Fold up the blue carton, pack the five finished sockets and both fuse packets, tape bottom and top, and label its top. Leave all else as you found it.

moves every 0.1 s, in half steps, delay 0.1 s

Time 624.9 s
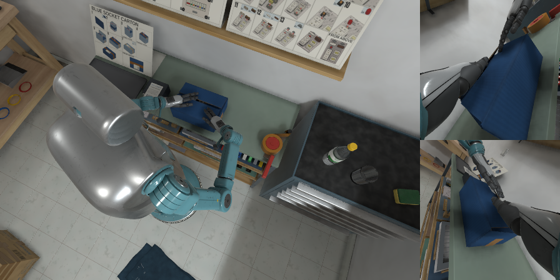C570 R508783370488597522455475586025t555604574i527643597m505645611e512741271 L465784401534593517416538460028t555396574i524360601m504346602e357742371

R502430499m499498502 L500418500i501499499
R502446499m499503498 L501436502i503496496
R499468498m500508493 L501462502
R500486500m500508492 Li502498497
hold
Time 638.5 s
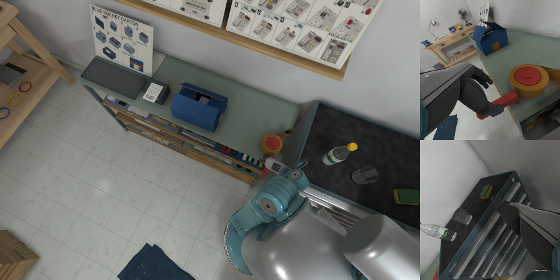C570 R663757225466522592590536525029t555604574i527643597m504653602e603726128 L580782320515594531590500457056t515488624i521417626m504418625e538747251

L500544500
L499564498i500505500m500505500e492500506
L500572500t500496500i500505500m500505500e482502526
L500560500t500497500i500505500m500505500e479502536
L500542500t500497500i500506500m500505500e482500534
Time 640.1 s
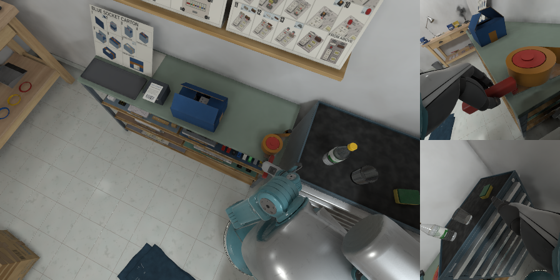C570 R663757225466522592590536525029t555604574i527643597m504653602e603726128 L580800320515594531590500457020t515473625i521438626m504438626e534747257

Lt502474491i499518494m501509496
hold
hold
Lt502475491
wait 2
L502480504
L504458507
L508430516504500498500
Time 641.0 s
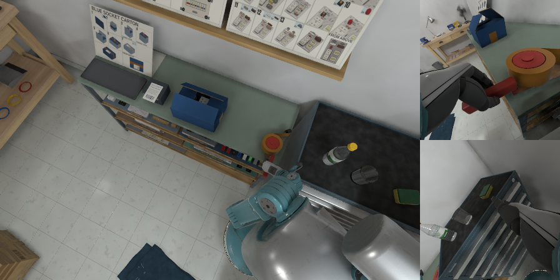C570 R663757225466522592590536525029t555604574i527643597m504653602e603726128 L580797321515594531590500457016t516471624i522440626m505439625e534747257

L510408524506500499500t502476491i498519492e507504521
L515400533508500498500e513506534
L518404538512500496500e521508539
L520408546515500494500e526508540
L523414551520500491500e528508544
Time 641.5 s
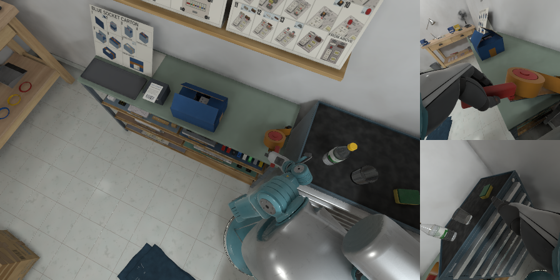C570 R663757225466522592590536525029t555604574i527643597m504653602e603726128 L584774328518591537590500457016t517470624i519439626m505440624e537749263

L528420557524500490500e527506547
L531426563526500489500e529502550
L533436571519500492500e543500559
L536444576506500499500t499476491i501520492m500505498e558496571
L539452581484500508500e601490571
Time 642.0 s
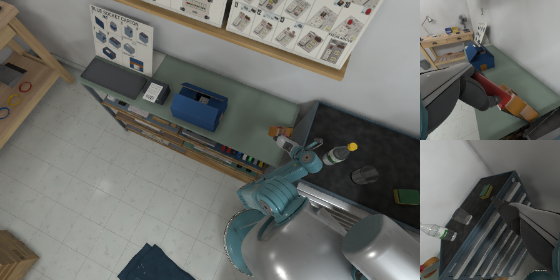C570 R663757225466522592590536525029t555604574i527643597m504653602e603726128 L592755345524583551590500457016t518470624i519439626m505441624e546750276

L537456582470500516500e643480551
L532466564469500514500e638474533
L524476541477502512500e599472524
L511486521488502507500e550482512
Le517494502
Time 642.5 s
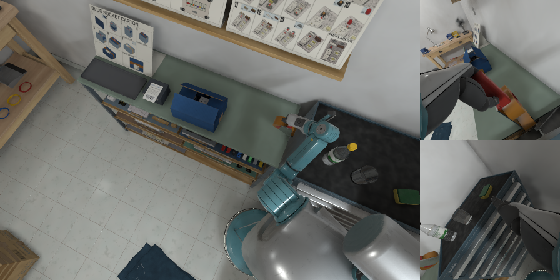C570 R663757225466522592590536525029t555604574i527643597m504653602e603726128 L600747361515594531590500457016t514470624i521439626m505439625e575745289

Lm500508497
hold
L502498499
L504498503500500500500t504474490i499521491m500509497
L505496509496500502500t504473490
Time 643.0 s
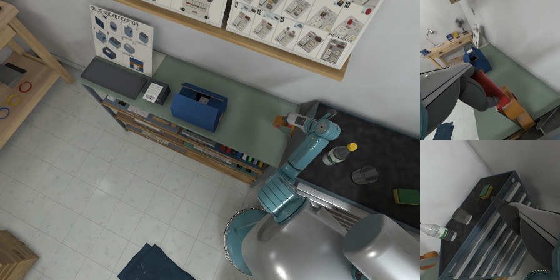C570 R663757225466522592590536525029t555604574i527643597m504653602e603726128 L600747361515594530590500457016t514470624i520439626m504439625e577744289

L509492520491500505500i500522491e532482517
L516492534484500508500e551468527
L523492542479500511500e557456540
L523492547477500512500e554450550
L519488544479500511500e548448547
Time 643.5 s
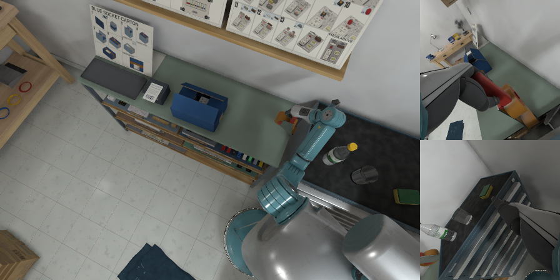C570 R663757225466522592590536525029t555604574i527643597m504653602e603726128 L603746369508598517590500457016t515470624i523440626m504439625e586738295

L513482536481500510500e541450542
L501472522486500508500e532460526
L485460506e526476506
L459458495499504498500e508498494
L431466489506508494500
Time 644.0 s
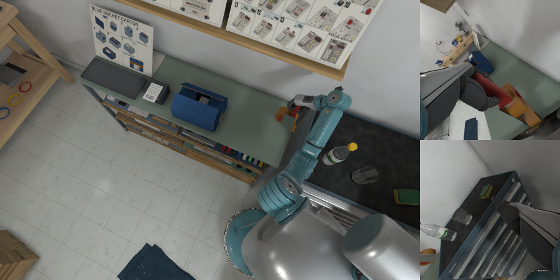C570 R663757225466522592590536525029t555604574i527643597m504653602e603726128 L603740375502600504590500457016t514470624i523440626m504439626e596727304

L401478494511512492500t505472489i497520491m500510495
L378486504518518488500
L369484513523522488500
L372474519528528489500
L387458522530532493500
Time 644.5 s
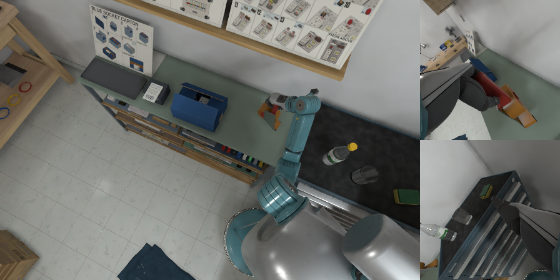C570 R663757225466522591590536525029t555604574i527643597m504653602e603726127 L575735376514598517582498443016t515471624i522440626m504439625e583736301

L402444521532534496500
L424434518534536500500e433510515
L441428513533538503500
L460422510531540506500
L477420508529540507500
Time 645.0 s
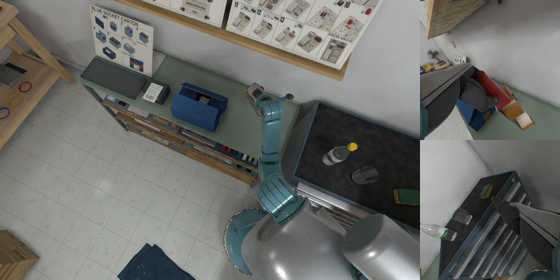C570 R663757225466522591590536525029t555604574i527643597m504653602e603726127 L554720382524590536559516421016t515471624i522440626m504440625e566741303

L492424506527540508500
L504426507525542509500t505472489i497521490m500508497
L515430503524542512500
L524434498523542513500
L534442491521544514500
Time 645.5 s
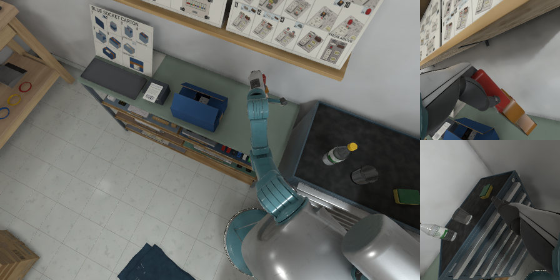C570 R663757225466522592590536525029t555604574i527643597m504653602e603726127 L555701384531584545525539411015t518470624i515439626m503441624e557736312

L542446485519544515500t501473490i504524490m501505499
L550454480515544515500
L559460475513544516500t498473490m501504499e484480520
L565468470511546517500t498473490i496522490m501507497e467486515
L567476464511546517500m501510495e448486509
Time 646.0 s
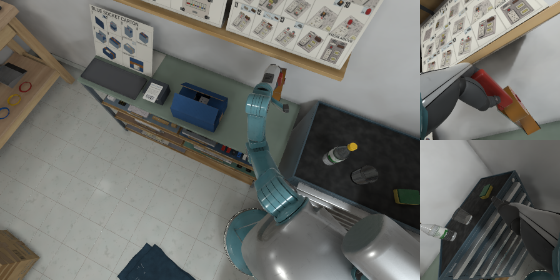C570 R663757225466522592590536525029t555604574i527643597m504653602e603726127 L568689379537583543483551416016t516470624i526440626m504438626e553731319

L569486459508546519500e436484507
L573492454505546518500t505473490i501522490m500510495e429478506
L578498447503546519500e425470508
L580506441500544518500e442468511
L579514431497544520500e474472516
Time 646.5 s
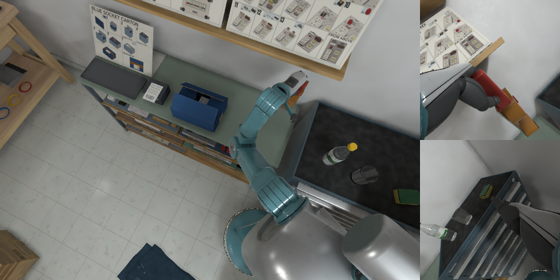C570 R663757225466522592590536525029t555604574i527643597m504653602e603726128 L587687367536588532442548434016t516470624i520439626m504440625e536725321

L576518421495544521500e484472520
L571522412492544520500e479464520
L565524409492540518500e489466522
L551522418492534515500
L538516439492524511500
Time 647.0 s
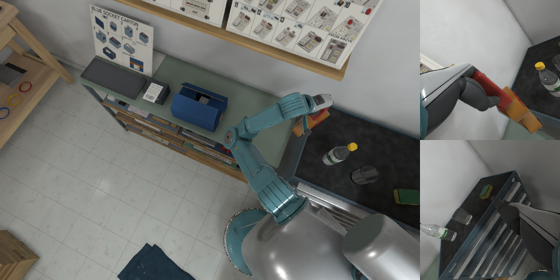C570 R663757225466522592590536525029t555604574i527643597m504653602e604726128 L604694345527595514414531459016t516470624i520439626m504440625e530715327

L522508465494514506500t501473489m501508496
L509500486498506501500
hold
L500496500
hold
